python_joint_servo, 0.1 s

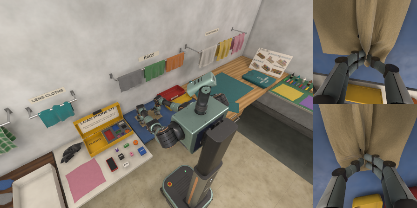R joints 44 -13 38 -11 -74 12, 647 -105 804, 14 0 -99, 99 -2 14, 0, tips 0 -9 146, 12 6 147, -12 7 148. L joints 46 -13 34 -11 -73 11, 650 98 804, 14 0 -99, -99 1 -14, 0, tips 0 11 146, 12 -4 147, -12 -6 148. Torso joints 763. Base. Camera -324 583 2072, 59 -42 -69, -60 -80 -3
right.servo_j([0.767, -0.228, 0.658, -0.190, -1.299, 0.206])
right.gripper.move(0.000)
right.move_thumb(0.000, -0.009, 0.146)
right.move_index(0.012, 0.006, 0.147)
right.move_middle(-0.012, 0.007, 0.148)
left.servo_j([0.799, -0.235, 0.599, -0.195, -1.278, 0.192])
left.gripper.move(0.000)
left.move_thumb(0.000, 0.011, 0.146)
left.move_index(0.012, -0.004, 0.147)
left.move_middle(-0.012, -0.006, 0.148)
torso.move(0.763)
base.move(0.000, 0.000, 0.000)

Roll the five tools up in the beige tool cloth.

right.servo_j([0.745, -0.224, 0.725, -0.171, -1.352, 0.181])
right.move_thumb(0.000, 0.011, 0.137)
right.move_index(0.012, -0.009, 0.141)
right.move_middle(-0.012, -0.010, 0.140)
left.servo_j([0.775, -0.232, 0.668, -0.172, -1.327, 0.165])
left.move_thumb(0.000, -0.008, 0.137)
left.move_index(0.012, 0.009, 0.141)
left.move_middle(-0.012, 0.010, 0.140)
